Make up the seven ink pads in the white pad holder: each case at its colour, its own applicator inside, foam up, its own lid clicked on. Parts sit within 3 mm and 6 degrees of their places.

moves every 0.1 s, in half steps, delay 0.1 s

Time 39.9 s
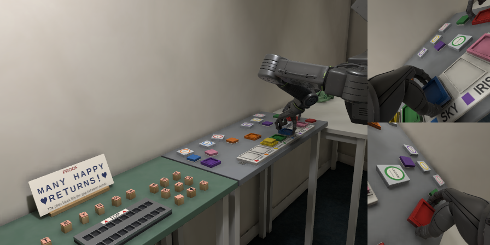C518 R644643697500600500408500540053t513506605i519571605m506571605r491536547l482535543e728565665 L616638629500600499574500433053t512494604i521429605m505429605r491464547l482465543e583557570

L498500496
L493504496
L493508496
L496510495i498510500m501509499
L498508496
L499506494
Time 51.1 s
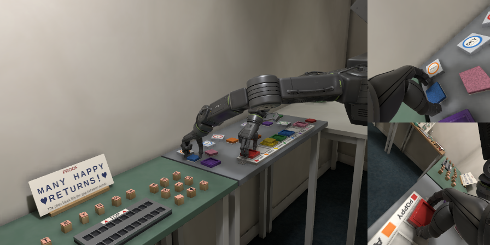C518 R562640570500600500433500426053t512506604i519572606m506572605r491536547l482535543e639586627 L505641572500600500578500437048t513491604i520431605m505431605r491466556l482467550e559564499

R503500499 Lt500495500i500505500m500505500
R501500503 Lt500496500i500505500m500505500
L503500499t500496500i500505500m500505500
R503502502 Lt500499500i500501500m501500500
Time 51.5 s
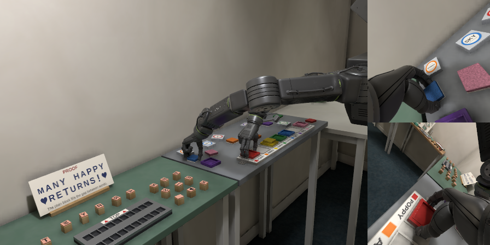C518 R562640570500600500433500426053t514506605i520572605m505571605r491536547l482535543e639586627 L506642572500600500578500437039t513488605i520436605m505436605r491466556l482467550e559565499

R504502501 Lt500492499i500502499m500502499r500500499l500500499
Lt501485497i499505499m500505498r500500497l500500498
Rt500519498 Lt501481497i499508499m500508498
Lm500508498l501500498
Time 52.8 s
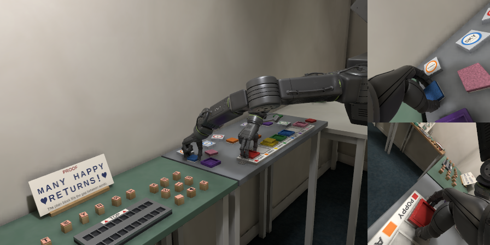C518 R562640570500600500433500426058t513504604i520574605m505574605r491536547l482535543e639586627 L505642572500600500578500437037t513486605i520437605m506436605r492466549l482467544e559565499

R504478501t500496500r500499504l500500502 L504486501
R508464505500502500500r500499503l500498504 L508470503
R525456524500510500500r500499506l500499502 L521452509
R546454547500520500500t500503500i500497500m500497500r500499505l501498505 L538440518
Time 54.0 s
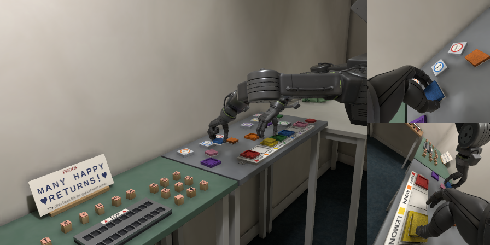C518 R590632601499600500407499464049t513509605i520571605m505571605r491534555l482533550e669579658 L538630589500600500577500436037t513486605i520437605m506436605r492465547l482466543e558559503

R609500614501548498500t500498500i500501500m500501500 L639498569e495498585
R609500614501548498500 L637498568500502500500e500500595
R609500614501548498500 L637498568e504502603
R608500613501548498500 L637500568e508504605
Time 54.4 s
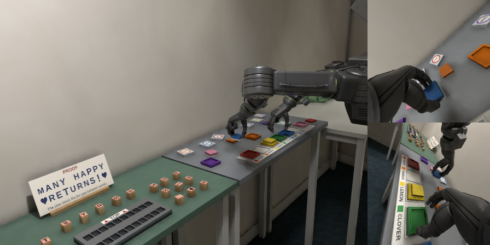C518 R607632619499600500401499488052t513507605i520571605m505571605r491534555l482533550e690579666 L559630600500600500576500436037t513486605i520437605m505436605r492464547l481465542e558559516

R608498613501548498500 L637498568501502498500e515506612
R609500611501548498500 L638500566e528494626
R609500611500548500500 L637498568501502498500e544470638
R609500611500548500500 L637498565e561448645
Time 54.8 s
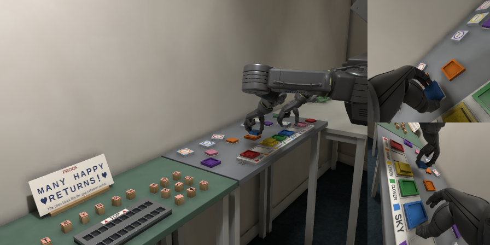C518 R623632636500600500401499514052t513507605i520571605m505571605r491534555l482533550e713577667 L580631611500600500576500435037t513486605i520437605m505436605r492464547l481465542e561558535

R608498613500548500500 L636498567500502500500e574446643
R608500613501548498500 L632498565500502500500e580468633
R607498610501548498500 L627498561e578484615
R605498609501548498500 L620500557e584486605
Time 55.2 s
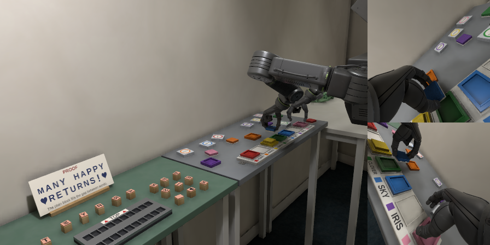C518 R639632654499600500408499539052t513507605i520571605m505571605r491534555l482533550e733573663 L601630622500600500575500434037t513486605i520437605m505436605r492464547l481465542e573552556

R604498608501550498500 L603508548500502500500e578494589
R602498607501548498500 L581516536e563504568
R593502599501548498500 L552522522501504498500e536518540
R581508584500548500500 L528524511e516532523
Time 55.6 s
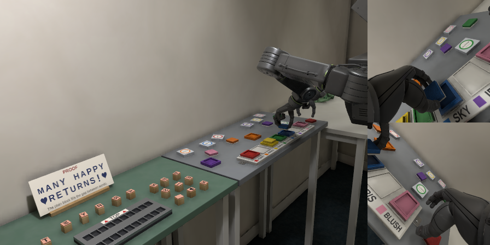C518 R657632673500600500423500564052t513507605i520571605m505571605r491534555l482533550e747569656 L616633629500600499575500433037t513486605i520437605m505436605r492464547l481465542e583551568

R559518560500544500500 L511518502
R537524538500538500500
R520520520501526498500
L501500498502500501500
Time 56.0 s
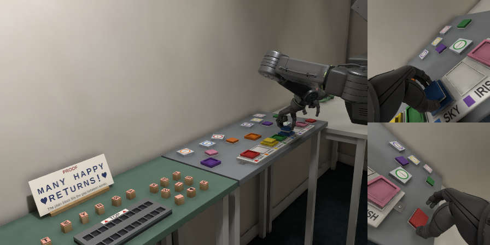C518 R663635680500600499436500577052t513507605i520571605m505571605r491534555l482533550e750568654 L616635629501600500574499433037t513486605i520437605m505436605r492464547l481465542e583554569

hold
R501500498
L499498497
hold
hold
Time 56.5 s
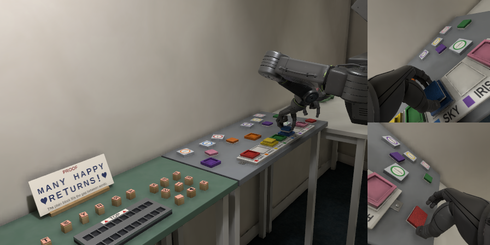C518 R663636680500600500438500578052t513507605i520571605m505571605r491534555l482533550e750568654 L616635630500600500574500433037t513486605i520437605m505436605r492464547l481465542e583555569

Lt500481496i500509499
R499498494 L498500496
R497498493 L496500495
hold
R499498494
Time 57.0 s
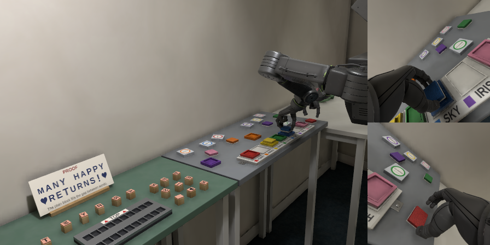C518 R663636680500600500438500578052t513507605i520571605m505571605r491534555l482533550e749568654 L616635629500600500574500433037t512486605i520437606m505436605r492464547l481465542e583555569

hold
hold
R499500497
R499506497500502500500 L499500497500498500500
R499516497 L499504497500496500500
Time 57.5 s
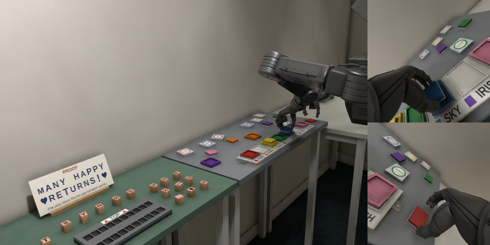C518 R663636680500600500438500578052t513507605i520571605m505571605r491534555l482533550e749568654 L616635629500600500574500433037t512486605i520437606m505436605r492464547l481465542e583555569

R499526497 L501508496
R501532498t500503500i500497500m500497500 L501512496t502482496i499509498
R499530497t500505500i500495500m500495500 L502514497
R499522497i500495500 L501512498
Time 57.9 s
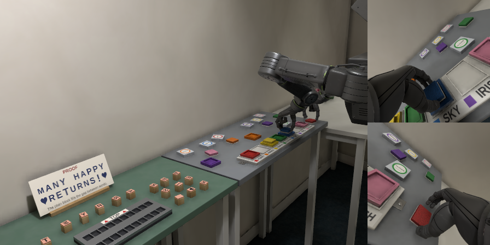C518 R663641680500600500438500579048t513509605i520569605m505569605r491534555l482533550e748569655 L616637629500600500575500434037t512486605i520437605m505436605r492464547l481465542e583556569

R499514497t500505500i500495500m500495500 L499508497
Rt500504500i500495500m500495500 L499504497
Rt500504500i500495500
Rt499500500i500499500m500501500
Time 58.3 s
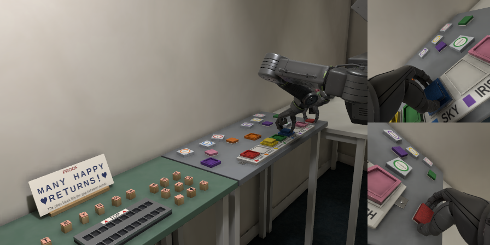C518 R663642680500600500439500579040t513512605i520564605m505564605r491534555l482533550e747570655 L616638629500600500575500434037t512486604i520437605m505436605r492464547l481465542e583557570

Rt500507499i500498499m500498499
Rt501514498i499495499m500495499r500500498l500500498
Rt502519496i499492498m500492498 Lt502486497i499507499m500507498
Ri499491499m500492498r500500497l501500498 Lt501495500i500502500m500502500
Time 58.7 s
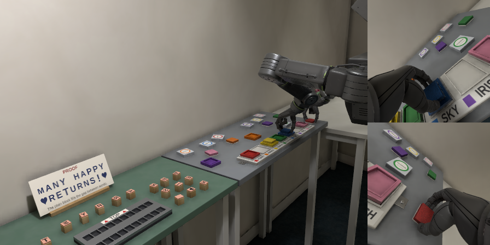C518 R663643680500600500439500579038t513514604i520564605m505564605r491534554l482533548e747570655 L616638629500600500575500434037t513486604i520437605m505437605r492464547l481465542e583557570

Rt501518497i499490499m500490498l501501498 L501498496t500501500i500499500m500499500
Rr500500498 Lt499501500i500499500m500498500
R499496497r500500498l500500498 Lt499501500i500498500m500498500
R501484496t501518496r500500498l500500498 L501496498t500502500i500497500m500497500
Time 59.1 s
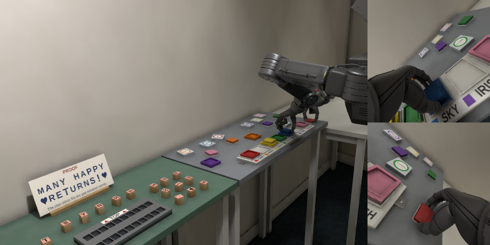C518 R663642680500600500438500579037t513514605i520564605m505564605r492534552l483533546e747570655 L616638629500600500575500434041t512489605i520435605m505435605r492464547l481465542e583557570

R499470494 L499492497t500505500i500494500m500495500r500501501l500501501
R489452483502492501500m499492498r500500498l500500498 L498480496t500510500i500489500m500490500r500501503l501502502
R473442468500482500500 L491468492500502500500t500511500i500488500m500488500r500501506l500501503e500468493
R451442444500470500500 L469466475500510500500r500501505l501501505e479458470
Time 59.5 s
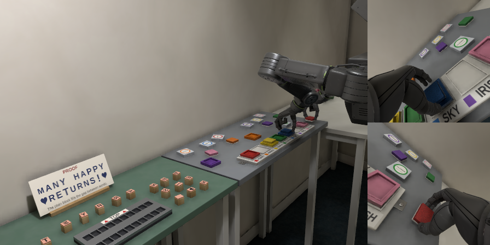C518 R660636677500600500435500576037t513514604i519564605m505564605r492533549l482533544e748569655 L615635629500600500575500434062t512498605i520423606m505424605r492466551l482466545e583555569

R430450421500462500500r500501498l500501499 L442472457500522500500e456456443
R415468404500456500500 L419484440500534500500m500498500r500500502l500500503e425470406
R403482392500454500500 L407492430500544500500r500500502l500500501e417482386
R399492387500454500500 L402496424500548500500l500500501e418484370
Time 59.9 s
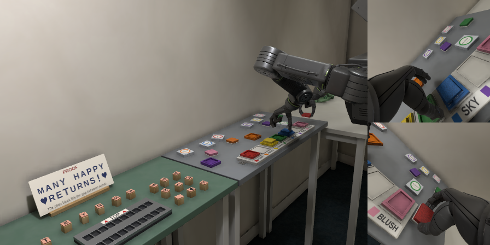C518 R649631665500600500421500562037t513514604i519564605m505564605r492534548l482534543e742571659 L605632622500600500565500424068t512501605i520421605m505421605r492466553l482466548e574549557

R398496386500454500500 L400498423500550500500r500500502l500500501e428490365
R398498386500456500500 L402498424500550500500e431508350
R399498384500456500500 L402498424500550500500l500500501e438528338
R397498383499456502500 L400500423500550500500l501501501e448542330
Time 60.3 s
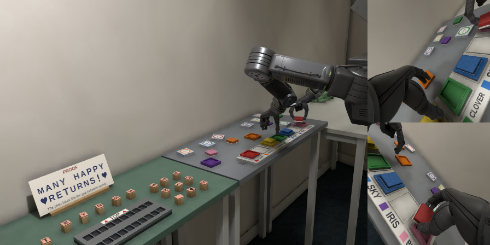C518 R634631648501600500409500541037t513514604i519564605m505564605r492534548l482534543e725575665 L590632610500600500542500409068t512501605i520421605m505420605r492466555l482466549e563549535

R397498383499454502500 L398500422500550500500e466544339
R396498385499454502500 L398500422500550500500e482536352
R399500384500454500500e357514500 L397500423500550500500e496528371
R398500386500456500500e356510490 L399498425500550500500e506528385
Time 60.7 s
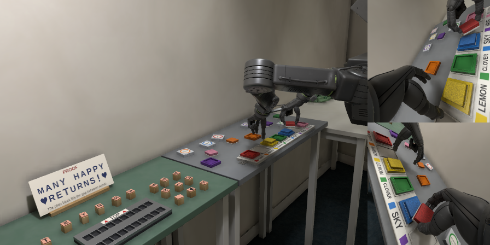C518 R617631630500600500402500518037t513514604i519564605m505564605r492534548l482534543e703578667 L574632598501600499516499401068t512501605i520421605m505420605r492466555l483467550e558555511

R399498387500456500500e357508481 L398498426502550501500e507536397
R398498386499456502500e361508472 L399496427503552502500e508540414
R399498384499454502500e364508459 L399496427503552502500
R399498384499454502500e367502452 L402496427502552501500
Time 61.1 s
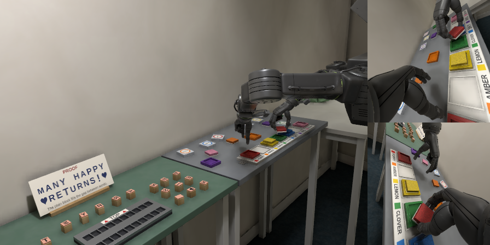C518 R601631613501600500400501494037t513514604i519564605m505564605r492534548l482534543e681580664 L558632587500600499490499401068t512501605i520421605m505420605r492466555l483467550e560561495

R399498387499454502500 L402498427502552501500
R399498387499456502500 L404498428503554499500
R398498388499456502500 L404498428503554499500
R399498387499456502500 L404496428500552500500
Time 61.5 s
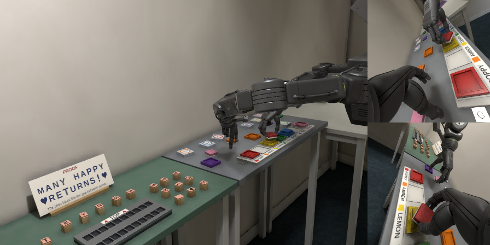C518 R585631595501600500405501470037t513514604i519564605m505564605r492534548l482534543e661579654 L542632575500600500463500407068t512501605i520421605m505420605r492466555l483467550e561566491

R400498390499456502500e392498406 L404498428500552500500
R405498393498454503500e401496402 L408502433500552500500e488512552
R411500402499456504500 L418508439500552500500e488512566
R425506418499456504500 L438516455501548503500e490514567
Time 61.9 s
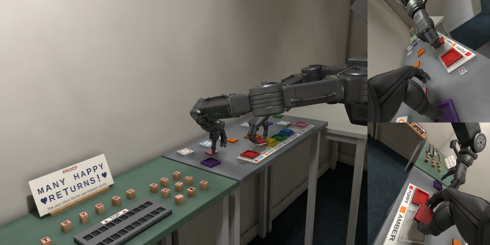C518 R570631578501600501415501447037t513514604i519564605m505564605r492534548l482534543e645579639 L527633564501600500440501420068t512501605i520421605m505420605r492466555l483467550e559569496

R442512436499456504500e449530417 L462522470501542503500
R464520460498460503500e470548435 L482518484499528502500
R483524479499464502500
R494518494499476502500
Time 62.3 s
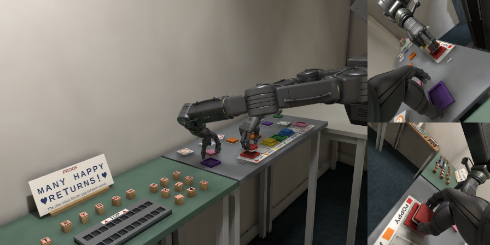C518 R562634569501600500429501430037t513514604i519564605m505564605r492534548l482534543e639584628 L522636560501600501426501432068t512501605i520421605m505420605r492466555l483467550e558571504

hold
hold
hold
hold
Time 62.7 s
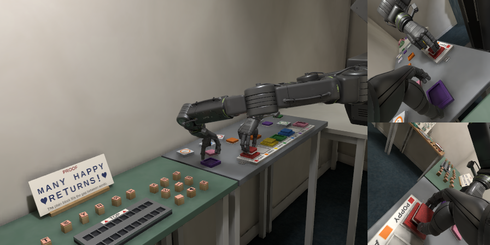C518 R562635569500600500433500426037t513514604i519564605m505564605r492534548l482534543e639586627 L522636560501600500426500433068t512501605i520421605m505420605r492466555l483467550e558571504

hold
hold
R504500501
R506500502t500518496m500491497r500501499l500501499 L505498503
R508500503
R505498503
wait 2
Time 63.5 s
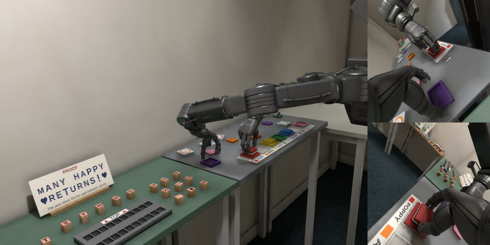C518 R562635570500600500433500426037t512514604i519563605m505564605r492535547l482535542e639586627 L522636561500600500426500433068t512501605i520421605m505420605r492466555l483467550e558571504

hold
R504500501500502500500 L504506501500502500500
R506504499 L506516502
R506508499 L505528503
R504510501500502500500 L503536502t500498500i500502500m500503500
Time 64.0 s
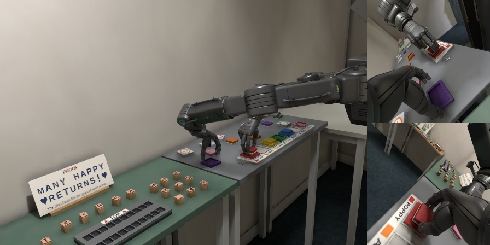C518 R562636570500600500432500426037t512514604i519563605m505564605r492535547l482535542e640586627 L522638561501600500425500433068t512501605i520421605m505420605r492466555l483467550e558572505

R503510499 L504534501t500496500i500504500m500505500
R503510499 L504526501t500496500i500504500m500505500
Lt500496500i500504500m500505500
Lt500496500i500504500m500505500
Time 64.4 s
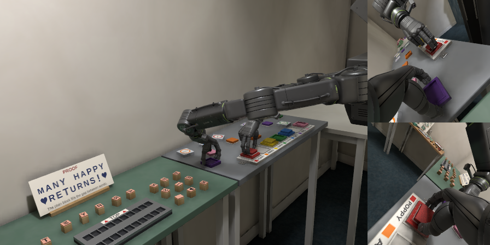C518 R562638569500600500432500427037t512514604i519563605m505564605r492535547l482535542e640587627 L522643561501600500425501434060t513497605i520425605m505425605r492466555l483467550e558575507

Lt500496500i500504500m500505500
Lt500499500i500504500m500502500
Lt500501500i500501500m500499500
Lt500493500i499502500m500503500
Rt501514498i500493499m500494499r500501500 Lt501485500i499505500m500506499r500500498l500500498
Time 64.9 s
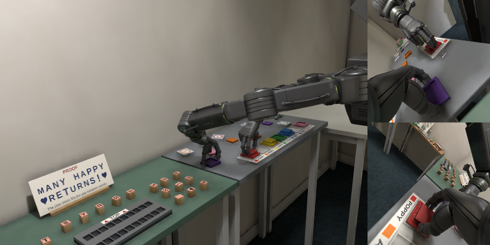C518 R562638569500600500432500427037t512514604i519563605m505563605r492535547l482535542e640587627 L522643561501600500425501434056t513497605i520428605m505428605r492466555l483467550e558575507

Rt500505500i500498500m500498500 L503498499t501479499i499508500m500510499
R504498501t500499500i500501500m500501500r500499500 Li500509500r500500497
Rt500499500i500502500r500499500 Li500510499m500510498l501500498
Rt500499500i500502500m500502500 Lr500500498
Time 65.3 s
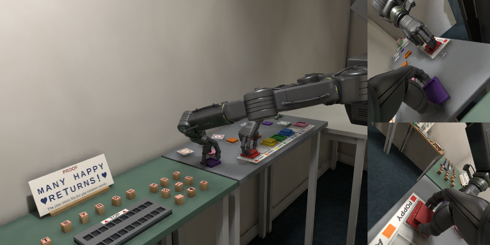C518 R563638569500600500432500427040t512512605i520565606m505565605r492535547l482535542e640587627 L522643561501600500425501434053t513494605i520428606m505428605r492466553l482467548e558575507

R503496499t500498500i500502500m500503500 Lr500500498l501500498
R502492501t500495500i500505500m500506500r500500501l500500501 Lt500481498r500500498l500500498
R503478502i500505500r500499503l500499503
R506468509500502500500t501497500m500503501r500501504l501498505 L503496499r500500498l500500498
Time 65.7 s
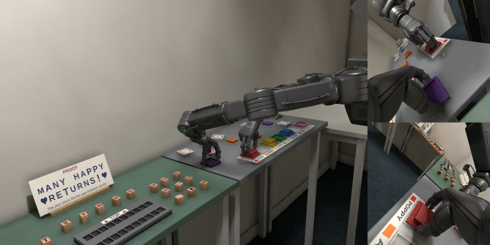C518 R563637570500600500432500427049t512508605i520569606m505570605r492535548l481535543e640587627 L522643561501600500425500434053t513494605i520429605m505429605r492466551l483467545e558575507

R519466534500508500500t501500500r500499505l500499503 L504486501
R534472565500518500500t501499500i500501500m500501500l501498503 L508470503
R551482598500528500500i500501500r500500502l501499502 L520452510499490502500t501481498i499508500r499499498l500499499
R562490621500536500500t500499500r500500502l501499502e576486600 L535440523499480502500
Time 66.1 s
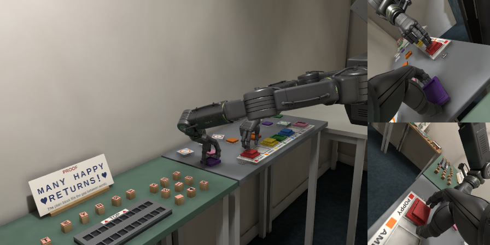C518 R566632577500600500427500432051t513507605i520571606m505571605r492534553l482532548e644585635 L522640562501600500426500433053t512494605i520429605m505429605r492466549l483467544e558573505

R569496633500540500500 L561440542500468500500e503460447
R571498637500542500500r500500502l500500501 L584448562502460501500e505458448
R570498638500542500500l500500501 L604464575503456499500
R570498641500542500500 L616480585501454498500
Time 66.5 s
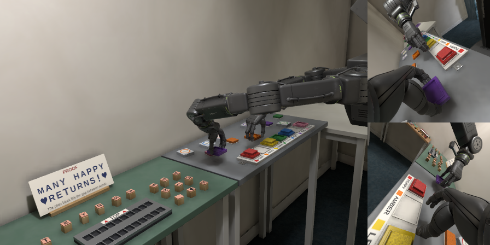C518 R577632601499600500412500452052t513507605i520571606m505572605r492534555l482532549e659583651 L535632571499600499442499419053t512494605i520429605m505429605r491466548l482466543e559567497

R570498641500542500500 L623490590501454498500
R570500641501542498500l500501501 L625494594503454499500
R570498641501542498500e605488547 L628496593503454499500e498466529
R570498641501542498500e604486542 L628496593503454499500e491452554
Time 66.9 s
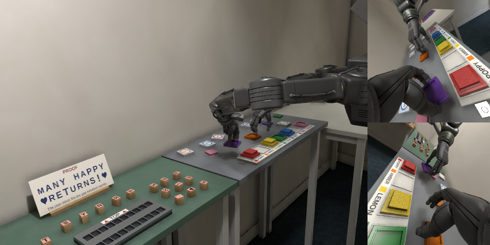C518 R586632620500600500405500470052t513507605i520571606m505572605r492534555l482533550e675582661 L551632584499600499461499408053t512494605i520429605m505429605r491466548l482466543e559563496

R571498640500542500500e602484533 L628496593503454499500e493448577
R571500640500542500500 L628498593503454499500e493468588
R571500640500542500500 L628498593503454499500e494492594
R569500640500542500500 L628498593504454498500
